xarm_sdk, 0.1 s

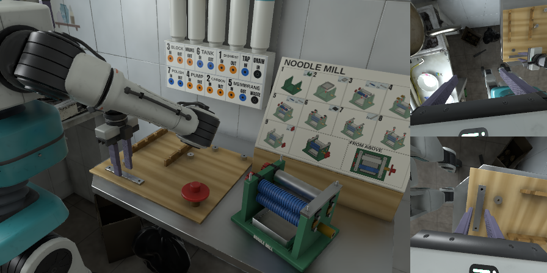R 304 -99 38, 0 0 -100, 100 -4 0, 35. L 331 230 406, 0 0 -100, 0 -100 0, 128. Base. Camera -250 -695 578, 77 42 -47, 49 -87 2
right.set_servo_cartesian([304.4, -99.3, 38.2, 179.9, 0.3, 87.6])
right.set_gripper_position(235)
left.set_servo_cartesian([330.7, 230.0, 406.2, 180.0, 0.0, 0.1])
left.set_gripper_position(850)
base.move(0.0, 0.0, 0.0)

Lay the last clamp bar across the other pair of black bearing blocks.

right.set_servo_cartesian([304.0, -98.9, 31.7, 179.9, 0.3, 87.6])
